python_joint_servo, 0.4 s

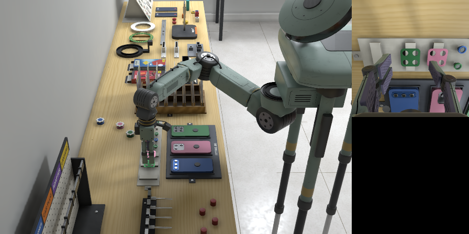R joints 51 102 -85 107 103 -91 57, 702 33 64, 0 0 -100, 0 -100 0, 67. Torso joints 617. Base. Camera 591 1365 1120, 0 -83 -55, -100 0 -1
arm.servo_j([0.885, 1.785, -1.485, 1.863, 1.801, -1.589, 0.992])
arm.gripper.move(0.067)
torso.move(0.617)
base.move(0.000, 0.000, 0.000)

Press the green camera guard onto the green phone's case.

arm.servo_j([0.884, 1.755, -1.515, 1.874, 1.766, -1.568, 0.998])
arm.gripper.move(0.047)
